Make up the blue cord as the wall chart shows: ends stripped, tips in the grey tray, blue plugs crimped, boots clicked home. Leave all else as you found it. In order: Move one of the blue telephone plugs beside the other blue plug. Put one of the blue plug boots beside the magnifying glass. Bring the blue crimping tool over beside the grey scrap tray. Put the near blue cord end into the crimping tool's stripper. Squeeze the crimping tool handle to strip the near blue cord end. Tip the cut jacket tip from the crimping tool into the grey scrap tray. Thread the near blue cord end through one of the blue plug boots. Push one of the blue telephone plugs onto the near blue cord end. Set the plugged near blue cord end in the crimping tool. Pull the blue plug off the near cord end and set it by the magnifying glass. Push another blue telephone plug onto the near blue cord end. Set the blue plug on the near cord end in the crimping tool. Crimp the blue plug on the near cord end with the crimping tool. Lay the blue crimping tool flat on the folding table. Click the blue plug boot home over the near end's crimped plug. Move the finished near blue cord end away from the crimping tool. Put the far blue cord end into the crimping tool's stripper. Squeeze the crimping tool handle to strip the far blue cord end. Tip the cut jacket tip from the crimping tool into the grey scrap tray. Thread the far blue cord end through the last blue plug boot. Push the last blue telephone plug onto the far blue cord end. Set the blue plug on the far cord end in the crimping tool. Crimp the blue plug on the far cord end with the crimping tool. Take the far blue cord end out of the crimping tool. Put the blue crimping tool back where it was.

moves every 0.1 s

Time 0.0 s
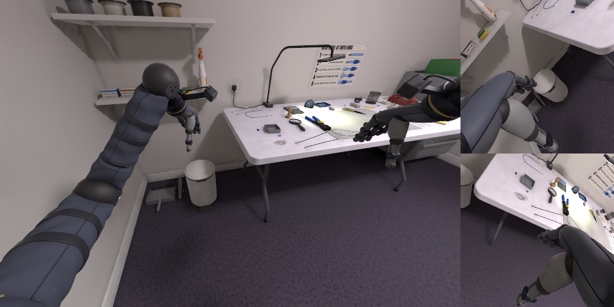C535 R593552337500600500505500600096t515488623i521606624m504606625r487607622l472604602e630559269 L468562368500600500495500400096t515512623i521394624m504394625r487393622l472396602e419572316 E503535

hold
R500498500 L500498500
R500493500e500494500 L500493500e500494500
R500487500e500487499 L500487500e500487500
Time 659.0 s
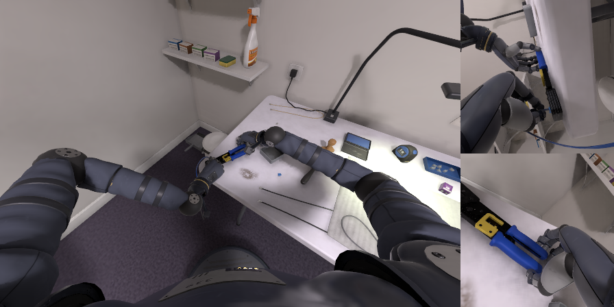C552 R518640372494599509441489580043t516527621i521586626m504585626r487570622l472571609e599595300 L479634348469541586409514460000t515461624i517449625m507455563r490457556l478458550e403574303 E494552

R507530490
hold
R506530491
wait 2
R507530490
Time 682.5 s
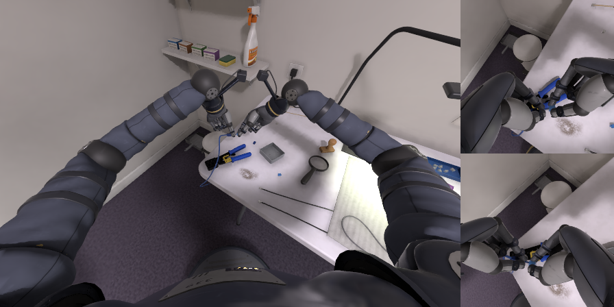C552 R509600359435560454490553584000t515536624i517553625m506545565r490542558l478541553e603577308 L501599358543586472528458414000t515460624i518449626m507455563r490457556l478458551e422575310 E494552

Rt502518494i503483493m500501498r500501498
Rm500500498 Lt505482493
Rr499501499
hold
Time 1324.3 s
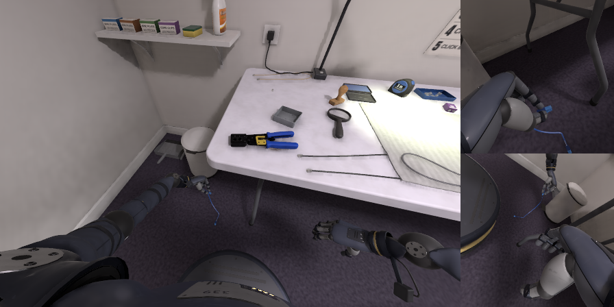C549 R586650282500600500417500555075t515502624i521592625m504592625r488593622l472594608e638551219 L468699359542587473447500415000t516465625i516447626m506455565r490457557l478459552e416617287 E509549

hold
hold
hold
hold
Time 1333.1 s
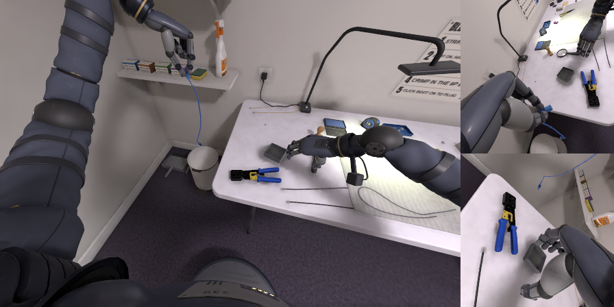C549 R564606341508596528412494547075t515502624i521592625m504592625r488593622l472594608e633565257 L470540372509599488409503459000t517465625i517448626m506455565r490458557l478459552e412549323 E509549

R490500519503500500500 L531480509502504501500
R489500518503500499500 L535486508503504501500t500493498i501507497l500500501
R489500518502499499500 L537491508503504502500t500491497i501509496
R489501518502499500500 L538495507503504502500t500493498i501507497
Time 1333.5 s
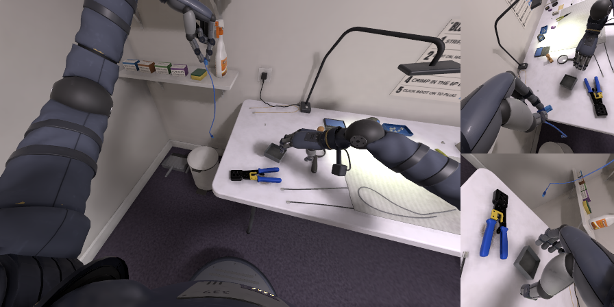C549 R559606349508595531411493546075t515502624i521592625m504592625r488593622l472594608e629567265 L484534376506599491406502465000t516465625i517448625m506455565r490458557l478459553e426540327 E509549

R490501519502499500500 L539498506503504501500l501500500
R490501519503500499500 L539501505502503501500
R489500519503500499500e490500517 L539503505502503501500
R489501518502499499500 L539504504503504501500
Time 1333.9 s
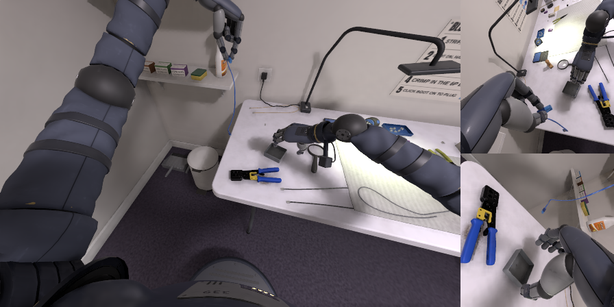C549 R555607357509594534411492545075t515502624i521592625m504592625r488593622l472594608e625569273 L502534378503600493405501470000t516465625i517448625m506455565r490458557l479459552e439536329 E509549

R490501516502499499500 L536504503503504501500
R494501510 L522502502t501491498i502509497m500500499
Lt500494498i501507498
R499499500
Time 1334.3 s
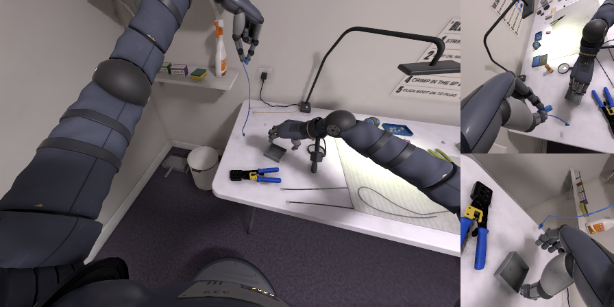C549 R552607362509593535411492544075t515502624i521592625m504592625r488593622l472594608e622569277 L511535380502600496404501473000t516465625i517448626m506455564r490458557l479459552e447534328 E509549

L499500500m500501501
hold
Lt501493498m500500501
hold
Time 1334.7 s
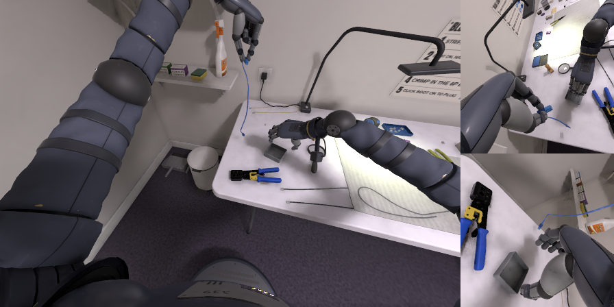C549 R552607362509593536411492544075t515502624i521592625m504592625r488593622l472594608e622569277 L511535380502600496404501473000t516465624i516448626m506456565r490458557l479459552e447534328 E509549

hold
hold
hold
hold
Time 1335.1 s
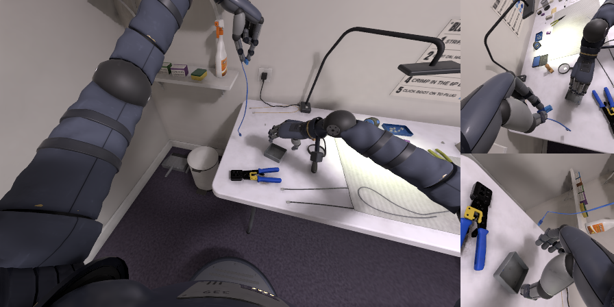C549 R552607362509593536411492544075t515502624i521592625m504592625r488593622l472594608e622569277 L512535380502600496404501473000t516465624i516448626m506455565r490458557l479459552e447534329 E509549

hold
hold
hold
hold
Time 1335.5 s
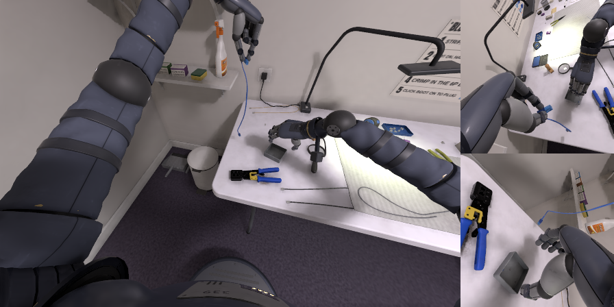C549 R552607362509593536411492544075t515502624i521592625m504592625r488593622l472594608e622569277 L511535380502600496404501473000t516465624i516448626m506455565r490458557l479459552e447534329 E509549

L506503505507503502500
L512507511515505504500
L515509512518505505500e502501501
L514510512518505505500
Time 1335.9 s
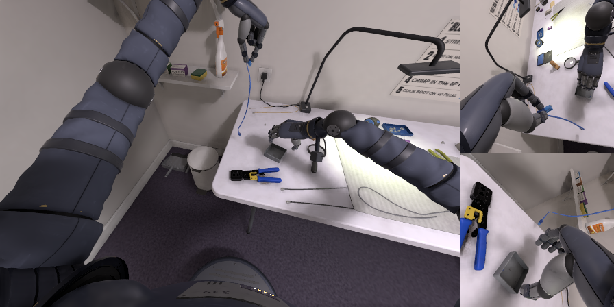C549 R552607362509593536411492544075t515502624i521592625m504592625r488593622l472594608e622569277 L516538384497599513402500479000t516465624i516448626m506455565r490458557l479459552e448534329 E509549

L512511511518506504500
L511516508517506504500
L508523504517506503500
L506530500517506502500
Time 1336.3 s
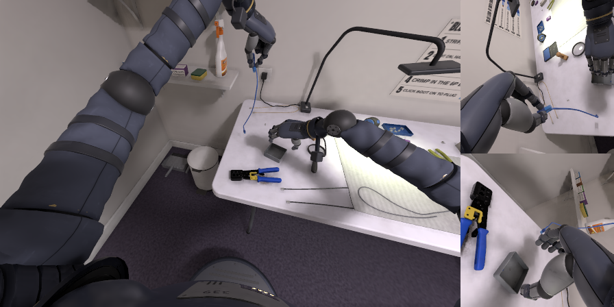C549 R552607362509593536411492544075t515502624i521592625m504592625r488593622l472594608e622569277 L520544389494592539401499488000t516465624i516448626m506455565r490458557l479459552e446541330 E509549

L503533495516506501500
L500533490514505501500
L497532486513504501500
L495530483511504501500
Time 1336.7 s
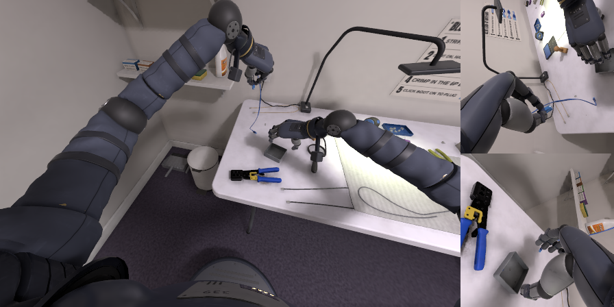C549 R552607362509593536411492544075t515502624i521592625m504592625r488593622l472594608e622569277 L521558386496581559400498495000t516465624i516448626m506455565r490458557l479459552e435555330 E509549

L495529481510504500500
L495529481510504500500t501491498i502509497m500500499
L494529480510503500500t500493498i501507497l500500499
L493528480510503500500
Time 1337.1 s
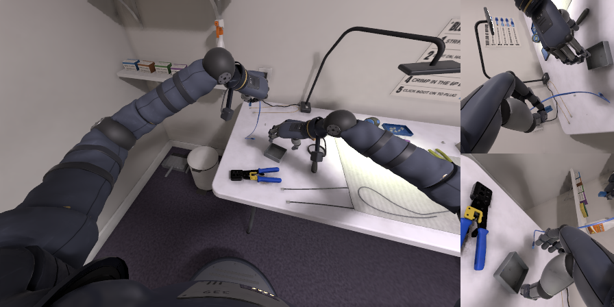C549 R552607362509593536411492544075t515502624i521592625m504592625r488593622l472594608e622569277 L519571378499570571400499500000t516465625i517448626m506455564r490458557l479459552e425566326 E509549

L493528480509502500500
L493527480508500501500t501493498e482517490
L493527479508500501500t501492498i501508497
L492526479508500500500t502490497i502509496r500499499
